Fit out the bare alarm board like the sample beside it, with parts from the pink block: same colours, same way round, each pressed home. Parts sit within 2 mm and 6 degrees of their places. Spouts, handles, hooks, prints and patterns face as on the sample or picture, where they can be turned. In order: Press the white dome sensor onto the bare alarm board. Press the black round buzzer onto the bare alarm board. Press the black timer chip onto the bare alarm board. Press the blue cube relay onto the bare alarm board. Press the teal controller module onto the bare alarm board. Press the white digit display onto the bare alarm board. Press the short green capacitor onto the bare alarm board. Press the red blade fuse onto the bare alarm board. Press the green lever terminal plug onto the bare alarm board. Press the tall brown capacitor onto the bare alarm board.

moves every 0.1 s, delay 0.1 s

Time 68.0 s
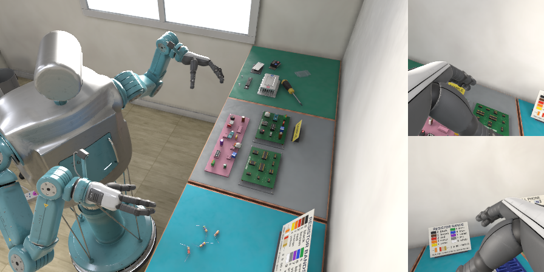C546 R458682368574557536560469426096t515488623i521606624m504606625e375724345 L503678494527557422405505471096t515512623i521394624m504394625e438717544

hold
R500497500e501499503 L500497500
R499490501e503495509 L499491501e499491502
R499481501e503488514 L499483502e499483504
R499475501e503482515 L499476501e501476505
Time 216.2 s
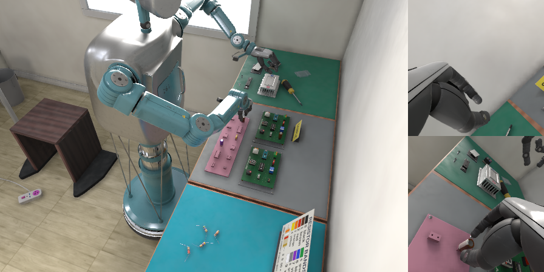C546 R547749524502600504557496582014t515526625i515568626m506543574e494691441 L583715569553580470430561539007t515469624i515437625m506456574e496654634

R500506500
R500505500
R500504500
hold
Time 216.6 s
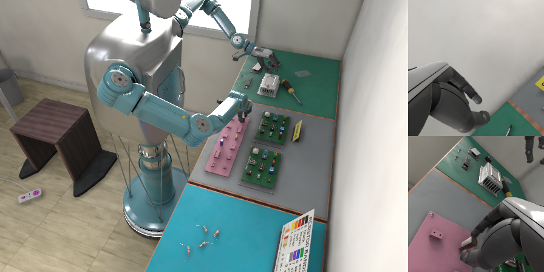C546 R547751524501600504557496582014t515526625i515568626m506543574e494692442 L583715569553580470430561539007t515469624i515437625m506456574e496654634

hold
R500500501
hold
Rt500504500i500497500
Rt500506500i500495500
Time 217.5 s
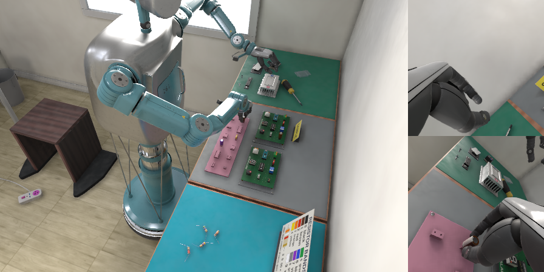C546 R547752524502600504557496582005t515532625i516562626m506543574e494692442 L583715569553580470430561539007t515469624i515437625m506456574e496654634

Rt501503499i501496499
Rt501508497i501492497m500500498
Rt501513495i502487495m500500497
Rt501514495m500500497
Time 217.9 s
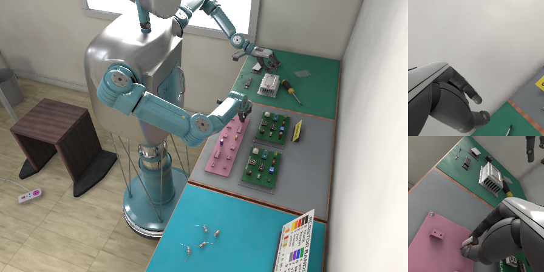C546 R547751524502600504557496582003t515533625i516560626m506543574e494692442 L583715569553580470430561539007t515469624i515437625m506456574e496654634

Rt501515495i502487495m500500497
Rm500500497
Rt501514496m500500497
Rm500500497
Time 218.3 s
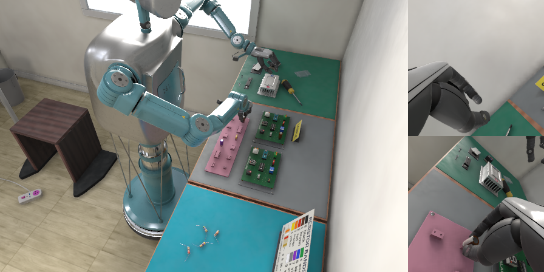C546 R547752524502600504557496582002t515534624i516559625m506544570e494692442 L583715569553580470430561539007t515469624i515437625m506456574e496654634

hold
Ri502487496m500500497
hold
Rm500500497
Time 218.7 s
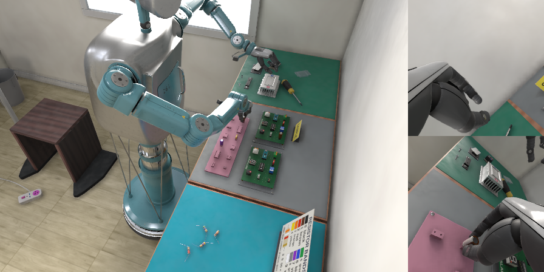C546 R547752524502600504557496582003t515534624i516559625m506544567e494692442 L583715569553580470430561539007t515469624i515437625m506456574e496654634

hold
R500498501m500501497
R500495501
R500492500
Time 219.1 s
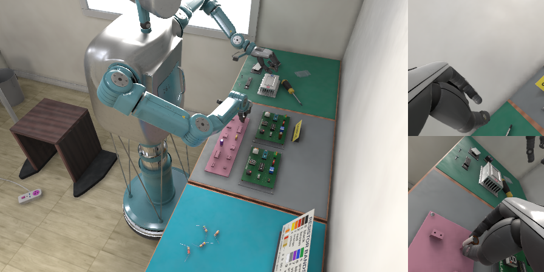C546 R547751524502600504557496582003t515534624i516559626m506545563e494692442 L583715569553580470430561539007t515469624i515437625m506456574e496654634

R500485497500501499500
R501475494500503500500
R503473483500509500500
R506479469500516500500
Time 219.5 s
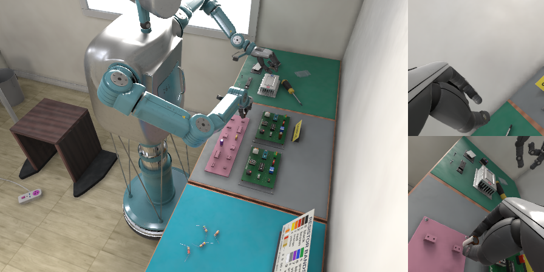C546 R547743522502600504560495580003t515534624i516559626m506545563e495690440 L583715569553580470430561539007t515469624i515437625m506456574e496654634

R508487455500522500500
R510494446500527500500e488502466
R511499442500529500500
R511500441500530500500
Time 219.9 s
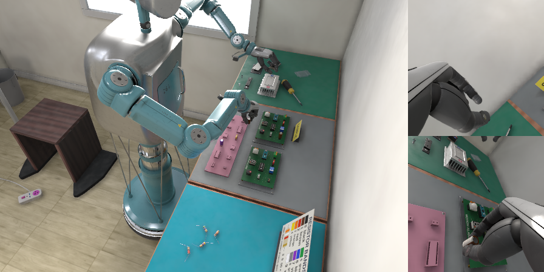C546 R551739503504600503583495556003t515534624i516559626m506545563e492690427 L583715568553580470431561539007t515469624i515437625m506456574e496654634

R511501441500530501500
R511501442499530500500
R511500442499530500500
R511500442500530500500e490500484
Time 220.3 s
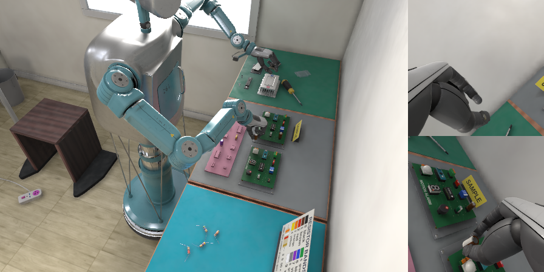C546 R557739475505600501599495510003t515534624i516559626m506545563e484693415 L583715569553580470430561539007t515469624i515437625m506456574e496654634

R511500441500530500500e492498486
R511500441499530500500e493498490
R511500443499529500500e495498493
R510500445500528500500e498498495
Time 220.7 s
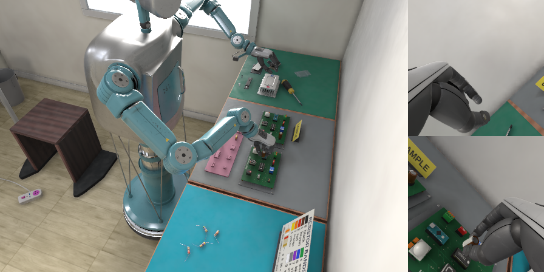C546 R561738454505600500596495473003t515534624i516559626m506545563e481692411 L583715569553580470431561539007t515469624i515437625m506456574e496654634

R509502453500524500500e499499497
R506506466499517500500
R504511480499510500500
R502517492
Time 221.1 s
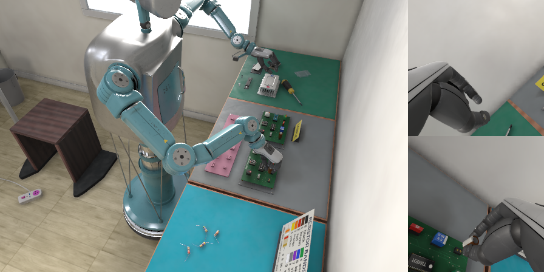C546 R564741436504600498583496444003t515534624i516559626m506545563e480692409 L583715569553580470430561539007t515469624i515437625m506456574e496654634

R501517498500502500500
R500513500
R499507500
hold
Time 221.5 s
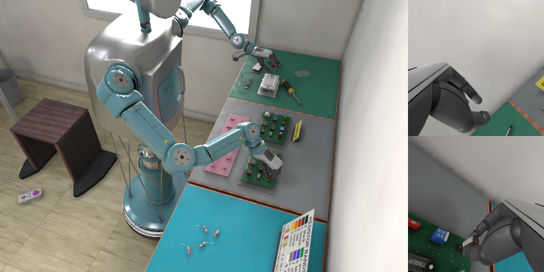C546 R565746435504600498582496443003t515534624i516559626m506545563e480694411 L583715569553580470430561539007t515469624i515437625m506456574e496654634

hold
hold
R501501500499499499500
R501503501498498497500
R500504501498498497500
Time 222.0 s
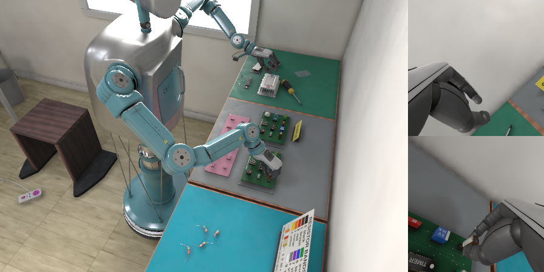C546 R565747435506600497583493444003t515534624i516559626m506545563e479695411 L583715569553580470430561539007t515469624i515437625m506456574e496654634

R500504500
R500504500
R500504500
R500504500
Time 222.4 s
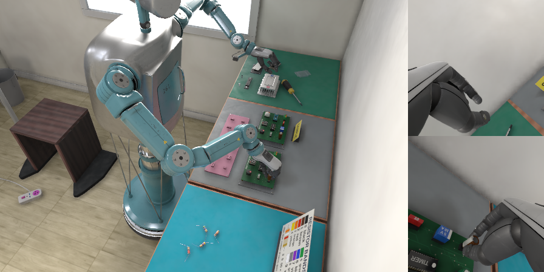C546 R565748435507600496583492445003t515534624i516559626m506545563e479695411 L583715569553580470430561539007t515469624i515437625m506456574e496654634

hold
hold
Rt502518494i503483493m500500501
Rt504529487i506472486
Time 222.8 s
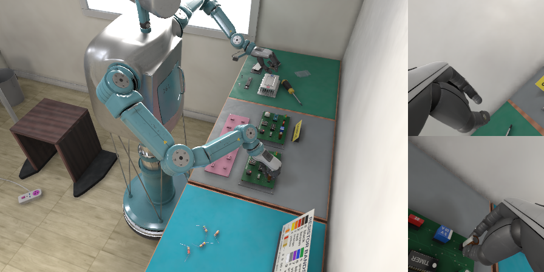C546 R565748435508600496583492445003t515534624i516559626m506545563e479695411 L583715569553580470430561539007t515469624i515437625m506456574e496654634

R499504499t506538480i508464479
R499505500
R498507500m500500499
R498510500
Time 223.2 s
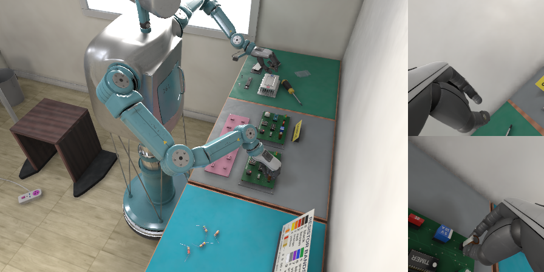C546 R565748435508600496583491445002t515535624i516559625m506545563e479695411 L583715569553580470431561539007t515469624i515437625m506456574e496654634

R498511500i508464479
R497513500
R497515500
R496516500
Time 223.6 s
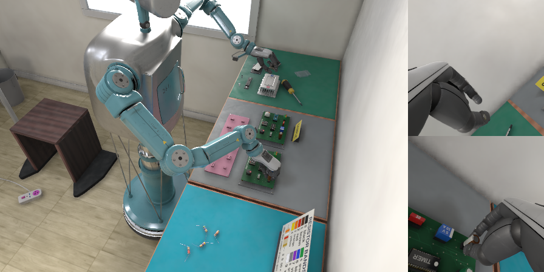C546 R565749435509600496583491445001t515536624i516559625m506545563e478696411 L583715569553580470431561539007t515469624i515437625m506456574e496654634

R497514500
R497512500
R498509500
R498507499
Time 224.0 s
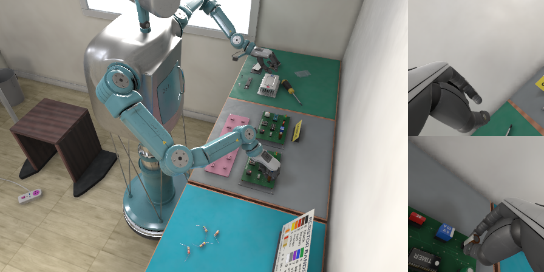C546 R565749435509600496583490445001t515536624i516560625m506545563e478696411 L583715569553580470431561539007t515469624i515437625m506456574e496654634

R499506499
hold
hold
hold
R498506499
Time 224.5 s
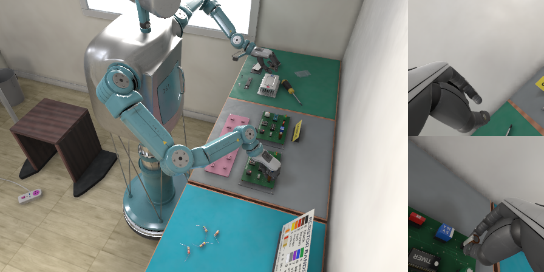C546 R565749435508600496583491445001t515536624i516559625m506545563e478696411 L583715569553580470431561539007t515469624i515437625m506456574e496654634

hold
R498508499
R497510499
R497513499
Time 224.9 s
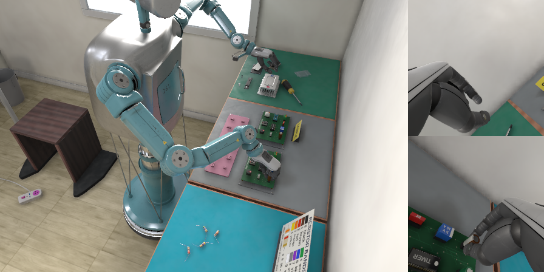C546 R565749435508600496583491445001t515536624i516559625m506545563e478696411 L583715569553580470431561539007t515469624i515437625m506456574e496654634

R496515500
R496517500e499502501
R496519500
hold
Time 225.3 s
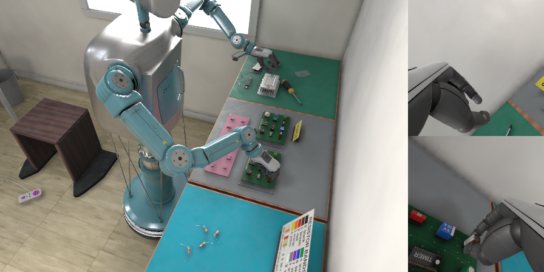C546 R565750435509599496583490445001t515537623i516560625m506545563e478696411 L583715569553580470431561539007t515469624i515437625m506456574e496654634

R497513500
R497511500
R498509499
R498507499
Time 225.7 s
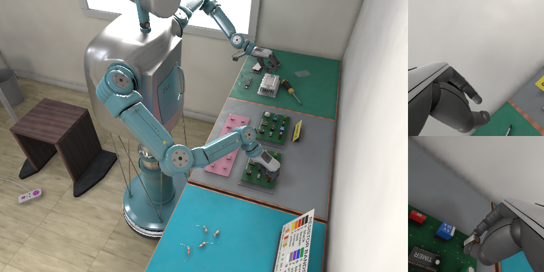C546 R565750435509600496583490445001t515537623i516560625m506545563e478696411 L583715569553580470431561539007t515469624i515437625m506456574e496654634

R499505499
R499504499
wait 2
R500500500500500500500
hold
